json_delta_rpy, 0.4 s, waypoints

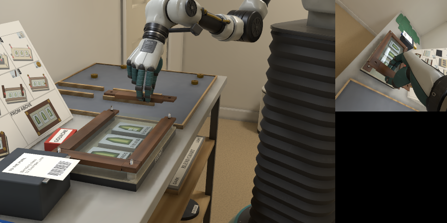R 664 -147 106, 4 -7 -100, 87 49 0, 25, tips 15 26 124, 24 66 125, 6 66 125, -10 43 56, -22 42 51. Base. Camera 1322 595 434, -66 -67 -35, -72 69 3

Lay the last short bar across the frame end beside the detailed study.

{"arm": {"position": {"x": 0.9, "y": 2.3, "z": -29.4}, "rotation": {"roll": -1.0, "pitch": -3.0, "yaw": 1.2}, "grip": 0.10, "thumb": {"thumb_x": 0.9, "thumb_y": 17.0, "thumb_z": -4.6}, "index": {"index_x": -0.9, "index_y": -7.4, "index_z": -1.7}, "middle": {"middle_x": -0.8, "middle_y": -9.3, "middle_z": -3.2}, "ring": {"ring_x": -0.3, "ring_y": -0.6, "ring_z": 0.2}, "little": {"little_x": 0.5, "little_y": -0.4, "little_z": 0.3}}}
